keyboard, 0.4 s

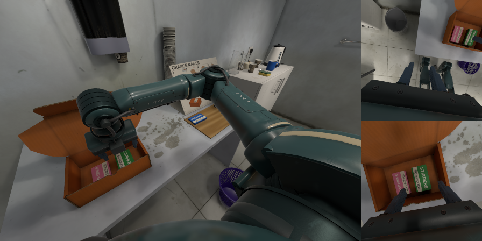R -199 321 258, -20 94 27, 83 1 56, 81. L -348 152 -30, -10 99 14, 81 0 58, 40. Base. Head -35 37. Camera 434, 0 61 79, 100 0 0

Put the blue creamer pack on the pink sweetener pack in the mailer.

R> d55 r17 w57 k4 e22 l1
